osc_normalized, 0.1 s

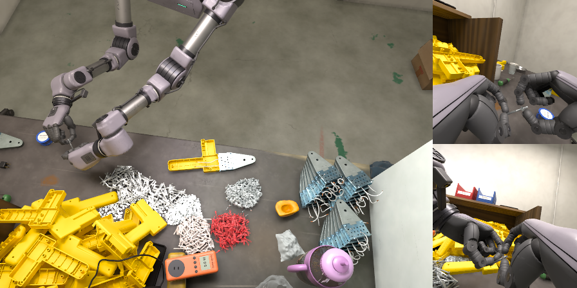R 684 -92 131, 52 56 -65, 78 1 63, 2, tips 15 34 108, 22 58 109, 5 44 74, -11 40 66, -27 38 59. L 696 -75 111, -15 -72 -68, -95 30 -10, 0, tips 15 -39 108, 21 -51 109, 5 -45 64, -12 -43 57, -28 -40 52. Base. Camera 898 546 1132, -40 -15 -91, -42 91 3

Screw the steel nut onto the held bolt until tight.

[0.000, 0.000, 0.000, 0.000, 0.000, 0.000, 1.00, 0.000, 0.000, 0.000, 0.005, -0.012, 0.002, 0.000, 0.000, 0.000, 0.000, 0.000, 0.000, 0.000, 0.000, 0.000, 0.000, 0.000, 0.000, 0.000, 0.000, 0.000, 1.00, 0.000, 0.000, 0.000, 0.000, 0.000, 0.000, 0.000, 0.000, 0.000, 0.000, 0.000, 0.000, 0.000, 0.000, 0.000, 0.000, 0.000, 0.000]
